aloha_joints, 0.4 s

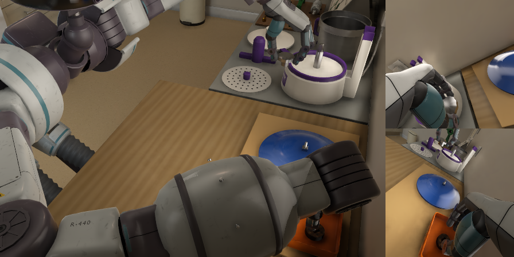R joints -43 134 91 83 121 -71 -47, 835 -176 69, 1 0 -100, 16 99 0, 32, tips 22 34 152, 29 87 153, 6 86 154. L joints 150 66 -86 125 76 -91 68, 670 278 156, 0 0 -100, -98 -18 0, 39, tips 22 -28 153, 31 -86 154, 6 -87 155. Torso joints 228. Base. Camera 785 -699 676, -29 71 -64, 93 38 -1
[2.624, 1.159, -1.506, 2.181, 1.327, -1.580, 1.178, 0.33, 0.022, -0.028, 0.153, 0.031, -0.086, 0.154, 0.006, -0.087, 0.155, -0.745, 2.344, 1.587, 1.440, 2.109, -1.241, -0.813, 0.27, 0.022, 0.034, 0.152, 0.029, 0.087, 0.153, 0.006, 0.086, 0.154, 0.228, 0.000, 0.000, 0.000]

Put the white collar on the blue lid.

[2.624, 1.159, -1.506, 2.183, 1.327, -1.581, 1.179, 0.20, 0.024, -0.055, 0.146, 0.029, -0.070, 0.150, 0.007, -0.077, 0.151, -0.723, 2.251, 1.596, 1.593, 2.097, -1.230, -0.737, 0.35, 0.021, 0.027, 0.153, 0.029, 0.089, 0.155, 0.006, 0.089, 0.154, 0.228, 0.000, 0.000, 0.000]
